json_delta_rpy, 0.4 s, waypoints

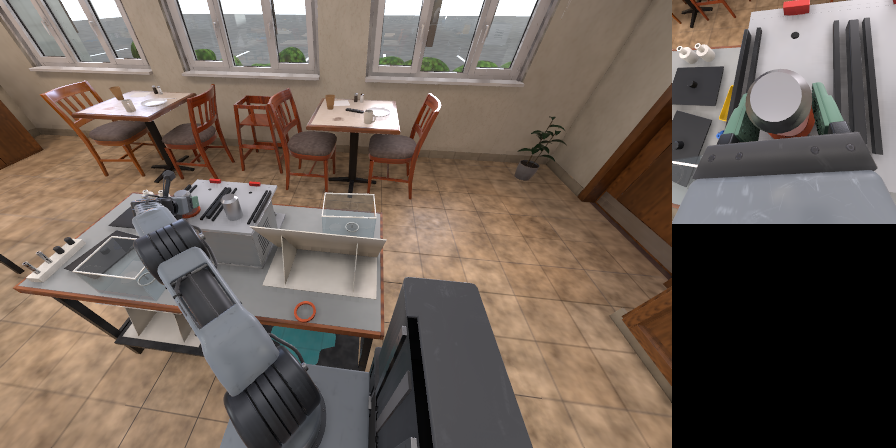R 571 -544 987, 15 -86 -48, -99 -17 0, 62. Base. Head -83 43. Camera -50 84 1529, 9 -73 -68, -99 -12 0

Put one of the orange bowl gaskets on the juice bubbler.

{"arm": {"position": {"x": 0.0, "y": -0.1, "z": -20.0}}}
